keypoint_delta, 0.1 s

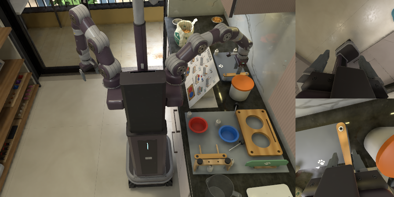R 590 1162 1215, 0 100 0, 3 0 -100, 46. L -436 1116 1155, -1 100 0, 75 0 67, 94. Base. Camera 1260, -3 77 64, 100 4 0

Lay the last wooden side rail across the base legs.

R484484529504500500497500500 L500500500499500500499500500 B500500500
